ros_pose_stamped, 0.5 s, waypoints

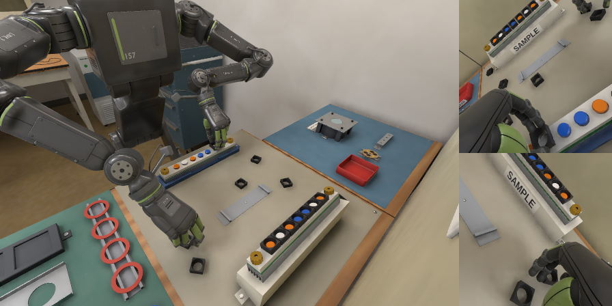R 576 -174 38, -1 1 -100, 91 41 -1, 40, tips 15 19 124, 23 75 125, 6 75 125, -10 41 66, -21 39 60. L 350 95 69, 0 0 -100, -100 1 0, 24, tips 15 -27 124, 24 -66 126, 7 -66 126, -10 -42 56, -22 -42 51. Base. Camera 870 -289 520, -60 52 -61, 65 76 1
right_pose: {position: {x: 0.5758, y: -0.1745, z: 0.0383}, orientation: {x: -0.542, y: -0.840, z: 0.000, w: 0.006}}
right_gripper: {position: 0.0405}
right_thumb: {thumb_x: 0.0150, thumb_y: 0.0192, thumb_z: 0.1242}
right_index: {index_x: 0.0234, index_y: 0.0747, index_z: 0.1253}
right_middle: {middle_x: 0.0063, middle_y: 0.0747, middle_z: 0.1253}
right_ring: {ring_x: -0.0096, ring_y: 0.0406, ring_z: 0.0665}
right_little: {little_x: -0.0212, little_y: 0.0386, little_z: 0.0599}
left_pose: {position: {x: 0.3499, y: 0.0948, z: 0.0692}, orientation: {x: -0.703, y: 0.711, z: -0.001, w: 0.001}}
left_gripper: {position: 0.0239}
left_thumb: {thumb_x: 0.0151, thumb_y: -0.0272, thumb_z: 0.1243}
left_index: {index_x: 0.0241, index_y: -0.0661, index_z: 0.1256}
left_middle: {middle_x: 0.0073, middle_y: -0.0662, middle_z: 0.1256}
left_ring: {ring_x: -0.0099, ring_y: -0.0420, ring_z: 0.0561}
left_little: {little_x: -0.0220, little_y: -0.0418, little_z: 0.0510}
base: {forward: 0.0000, left: 0.0000, turn_left: 0.000}

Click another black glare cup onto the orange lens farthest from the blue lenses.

right_pose: {position: {x: 0.5757, y: -0.1740, z: 0.0171}, orientation: {x: -0.542, y: -0.841, z: -0.002, w: 0.003}}
right_gripper: {position: 0.0112}
right_thumb: {thumb_x: 0.0150, thumb_y: 0.0332, thumb_z: 0.1242}
right_index: {index_x: 0.0234, index_y: 0.0591, index_z: 0.1254}
right_middle: {middle_x: 0.0063, middle_y: 0.0591, middle_z: 0.1254}
right_ring: {ring_x: -0.0096, ring_y: 0.0407, ring_z: 0.0659}
right_little: {little_x: -0.0210, little_y: 0.0386, little_z: 0.0600}
left_pose: {position: {x: 0.3482, y: 0.0955, z: 0.0506}, orientation: {x: -0.708, y: 0.706, z: -0.001, w: 0.000}}
left_gripper: {position: 0.0089}
left_thumb: {thumb_x: 0.0180, thumb_y: -0.0575, thumb_z: 0.1127}
left_index: {index_x: 0.0216, index_y: -0.0495, index_z: 0.1204}
left_middle: {middle_x: 0.0054, middle_y: -0.0502, middle_z: 0.1193}
left_ring: {ring_x: -0.0099, ring_y: -0.0422, ring_z: 0.0560}
left_little: {little_x: -0.0217, little_y: -0.0418, little_z: 0.0509}
base: {forward: 0.0000, left: -0.0001, turn_left: 0.000}
